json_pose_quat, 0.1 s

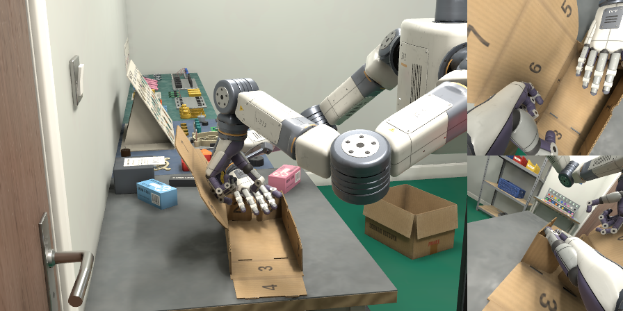R 456 -76 6, -24 36 -90, -10 92 39, 30, tips 56 103 75, 27 144 97, 4 153 102, -17 144 97, -40 123 84. L 521 103 129, -44 22 -87, -77 41 49, 34, tips 15 -13 111, 16 -82 113, 6 -43 74, -10 -40 66, -21 -39 60. Base. Camera 644 1303 582, -8 -95 -28, -100 9 -2
{"right": {"position": [0.456, -0.076, 0.006], "rotation": [0.109, 0.073, -0.973, -0.191], "gripper": 0.030, "thumb": [0.056, 0.103, 0.075], "index": [0.027, 0.144, 0.097], "middle": [0.004, 0.153, 0.102], "ring": [-0.017, 0.144, 0.097], "little": [-0.040, 0.123, 0.084]}, "left": {"position": [0.521, 0.103, 0.129], "rotation": [0.134, 0.500, -0.828, -0.214], "gripper": 0.034, "thumb": [0.015, -0.013, 0.111], "index": [0.016, -0.082, 0.113], "middle": [0.006, -0.043, 0.074], "ring": [-0.010, -0.040, 0.066], "little": [-0.021, -0.039, 0.060]}, "base": [0.000, 0.000, 0.000]}

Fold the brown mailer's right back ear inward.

{"right": {"position": [0.453, -0.077, -0.007], "rotation": [0.120, 0.072, -0.973, -0.182], "gripper": 0.031, "thumb": [0.054, 0.102, 0.078], "little": [-0.039, 0.122, 0.086]}, "left": {"position": [0.476, 0.139, 0.131], "rotation": [0.086, 0.412, -0.891, -0.170], "gripper": 0.041, "thumb": [0.015, -0.009, 0.115], "index": [0.015, -0.090, 0.120], "middle": [0.006, -0.044, 0.074], "ring": [-0.010, -0.040, 0.065], "little": [-0.021, -0.039, 0.059]}}
